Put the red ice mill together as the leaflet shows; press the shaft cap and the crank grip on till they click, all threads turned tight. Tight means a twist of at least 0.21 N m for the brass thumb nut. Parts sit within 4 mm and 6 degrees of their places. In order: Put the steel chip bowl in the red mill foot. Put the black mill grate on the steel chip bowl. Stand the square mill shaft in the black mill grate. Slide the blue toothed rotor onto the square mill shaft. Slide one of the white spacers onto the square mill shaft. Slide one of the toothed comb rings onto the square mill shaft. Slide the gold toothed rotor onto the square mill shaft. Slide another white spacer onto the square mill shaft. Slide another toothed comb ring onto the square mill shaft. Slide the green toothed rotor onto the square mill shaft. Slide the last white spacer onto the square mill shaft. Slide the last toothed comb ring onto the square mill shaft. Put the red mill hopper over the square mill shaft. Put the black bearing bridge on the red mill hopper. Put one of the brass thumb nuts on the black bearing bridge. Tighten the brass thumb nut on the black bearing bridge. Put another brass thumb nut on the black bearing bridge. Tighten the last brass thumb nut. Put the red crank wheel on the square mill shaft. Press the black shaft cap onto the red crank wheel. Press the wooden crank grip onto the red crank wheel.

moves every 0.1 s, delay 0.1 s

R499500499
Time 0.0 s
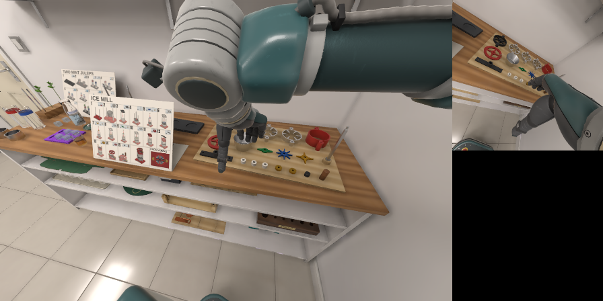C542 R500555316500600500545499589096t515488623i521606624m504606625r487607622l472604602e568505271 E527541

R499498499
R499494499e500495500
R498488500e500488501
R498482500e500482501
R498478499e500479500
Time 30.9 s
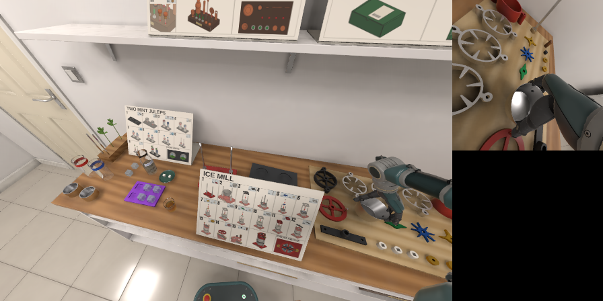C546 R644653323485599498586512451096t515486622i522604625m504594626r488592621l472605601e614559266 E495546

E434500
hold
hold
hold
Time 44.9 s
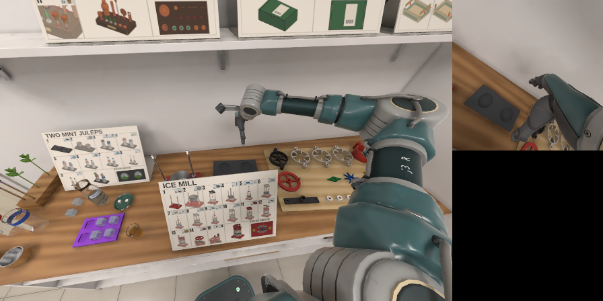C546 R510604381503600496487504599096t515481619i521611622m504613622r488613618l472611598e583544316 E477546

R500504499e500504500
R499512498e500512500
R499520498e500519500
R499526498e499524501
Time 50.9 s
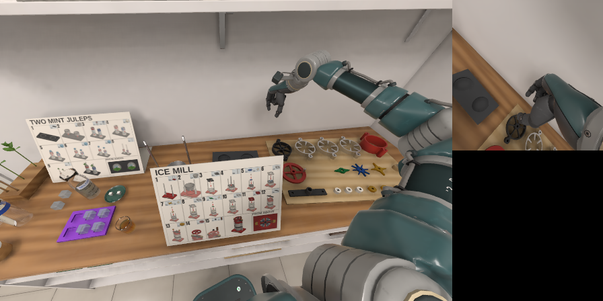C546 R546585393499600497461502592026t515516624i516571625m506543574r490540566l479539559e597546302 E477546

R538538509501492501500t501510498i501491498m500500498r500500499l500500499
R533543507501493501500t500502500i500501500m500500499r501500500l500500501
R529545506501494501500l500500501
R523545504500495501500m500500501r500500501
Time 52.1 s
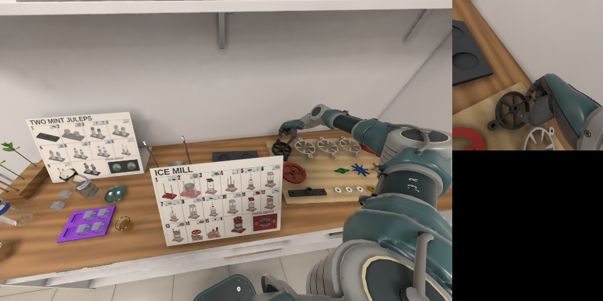C546 R572633400496600497445500583023t515520624i515573625m506544574r490540566l478539560e594558305 E477546

R498522497
R499512498
R499503498
hold
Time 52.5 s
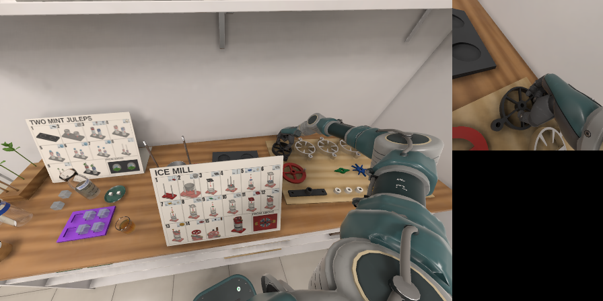C546 R572642400496600497444500583023t515520624i515573625m506544574r490540566l478539560e592562307 E477546

hold
hold
hold
hold
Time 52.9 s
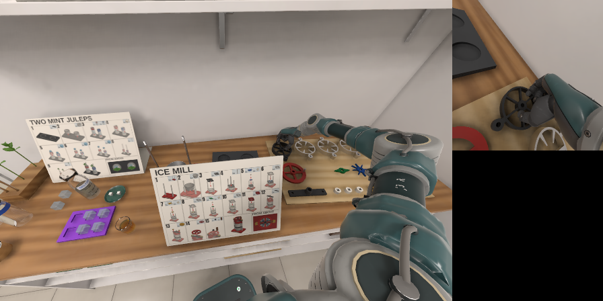C546 R572642400496600497444500583023t515520624i515573625m506544574r490540566l478539560e592562307 E477546

hold
hold
R498498498
hold
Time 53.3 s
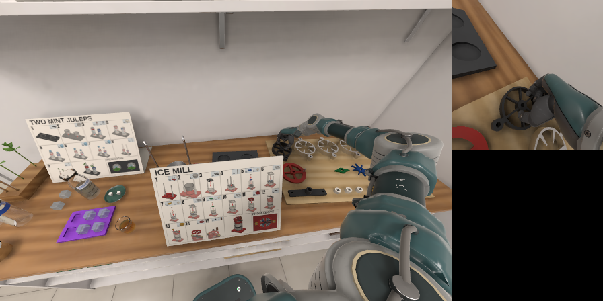C546 R572642400496600497445500583023t515520624i515573625m506544574r490540566l478539560e592562307 E477546

R499498498
hold
hold
R501505498
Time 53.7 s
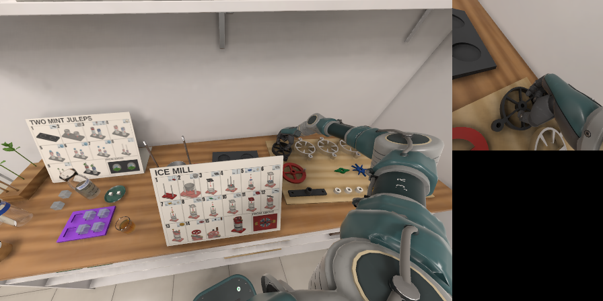C546 R572642400496600497444500583023t515520624i515573625m506544574r490540566l478539560e593562307 E477546

R503511499
R502513499
R500511499
R499505498
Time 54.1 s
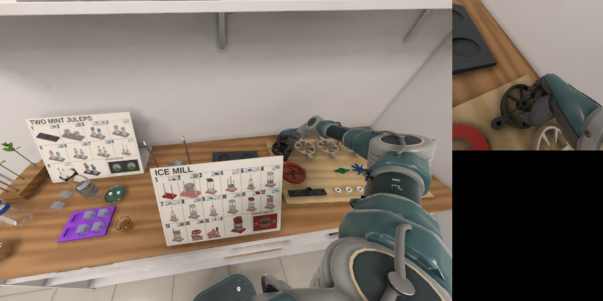C546 R573645400496600497444500583023t515520624i515573625m506544574r490540566l478539560e591564308 E477546

hold
hold
R499499498t500504500i500498500
Rt500506500i500496500
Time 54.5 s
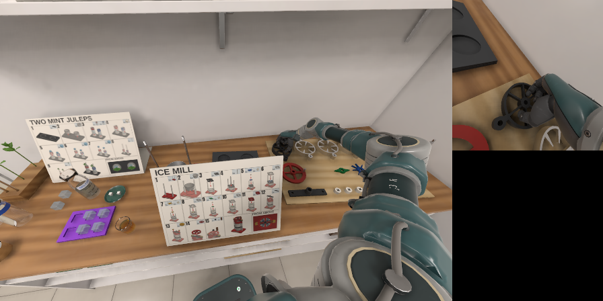C546 R573647400496600497444500583023t515520624i515573625m506544574r490540566l478539560e591565308 E477546

Rt500506500
Rt500505500i500496500
Rt500504500i500496500
Rt500504500i500496500
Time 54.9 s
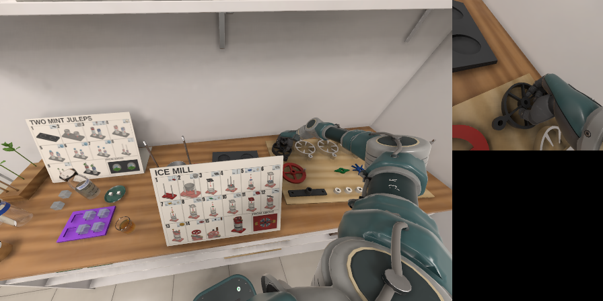C546 R573647400496600497444500583015t516526625i515569625m506544574r490540566l478539560e591565308 E477546

Rt500504500i500496500
Rt500505500i500496500
Rt500505499i500495499
Rt501518494i502483494m500500498r500500498l501500498
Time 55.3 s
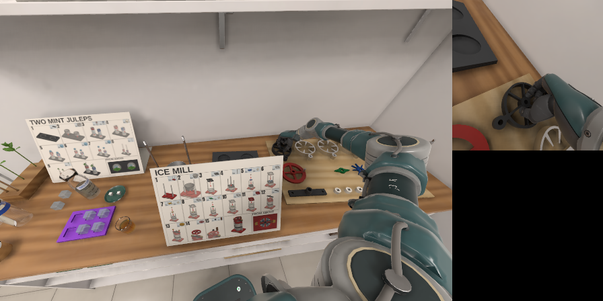C546 R573647400496600497444500583011t515529625i515566626m506544574r490540566l478539560e591565308 E477546

Rt503530487i505471487m500500497r500500497l501500497
Rt504533484i506468485m500500497r500500497
Rt504534484i506468485m500500497r500500497l501500497
Rt503533485m500500497r500500497
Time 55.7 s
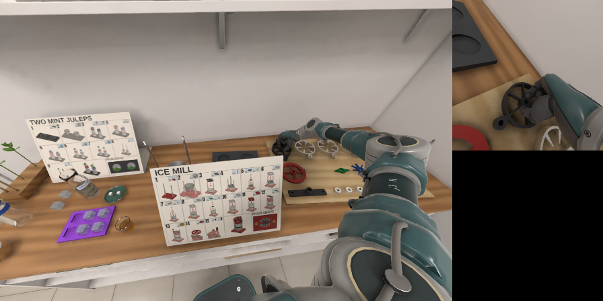C546 R573647400496600497444500583007t516531624i515564625m507544571r490540564l479539557e591565308 E477546

Rm500500497r500500497l500500498
R499499498m500500497r500500497l500500498
hold
Rt505533485m500500497r500501497l500501498
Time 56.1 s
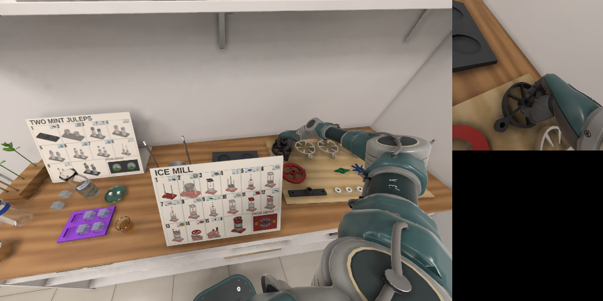C546 R573647400496600497444500583007t514532624i516564625m507544568r490540560l479539555e591565308 E477546

R499499499
Rm500500497l500501498
R499499498
R499497498m500501498r500501499l500501499
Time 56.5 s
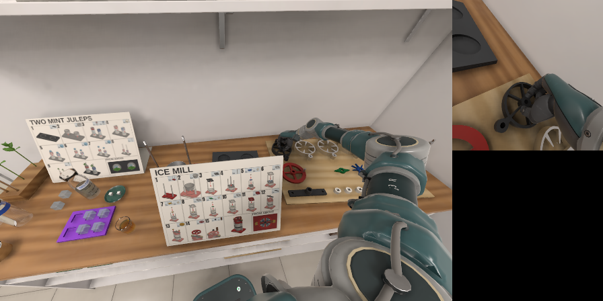C546 R573647400496600497445500583007t514532624i516564625m507544564r490540558l478541552e591565308 E477546

R499493498e499496501
R499486498e501493500
R499481499t506533485r499502499l500501499e502491498
R500480498
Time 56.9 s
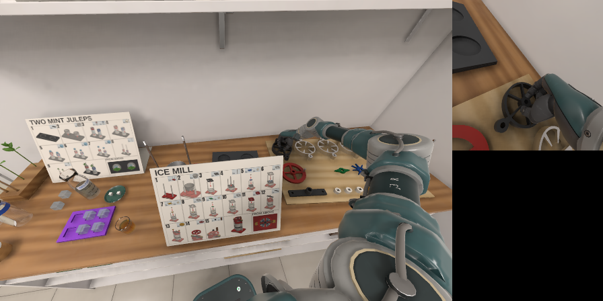C547 R573645400496600497445500583008t514532624i516564625m507545563r490541557l478541551e591563308 E477546

R500482499
R499488499
hold
R499498498
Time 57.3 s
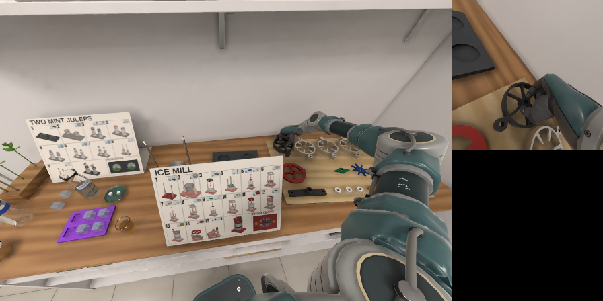C546 R573639400496600497445500583008t515532624i516564625m507545563r490543556l478542551e593560307 E477546

hold
hold
R499487498
R499474498
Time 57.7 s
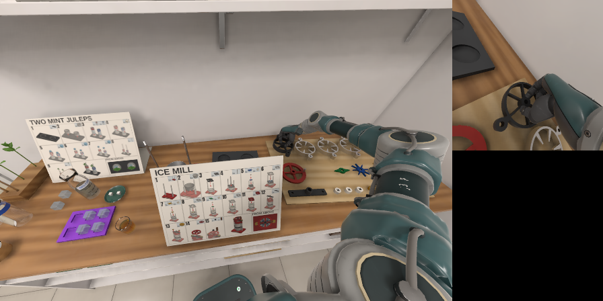C546 R573639400496600497445500583008t515532624i516564625m507545563r490543556l478542551e593560306 E477546

R498461498501501500500
R494454498
R490449498500503500500
R484448497500505500500
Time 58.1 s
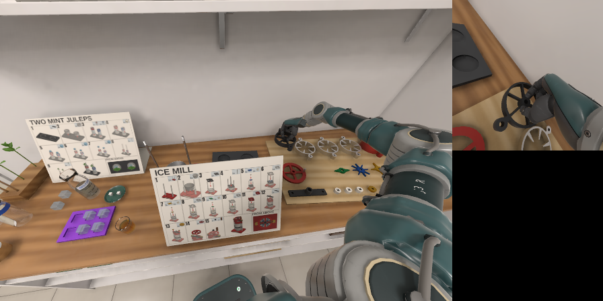C546 R572626400496600498445499584008t515532624i516564625m507545563r490543556l478542551e596556303 E477546

R478450495500507500500
R471452493500508500500
R465456492500510500500e500489499
R459458491500512500500e498488502
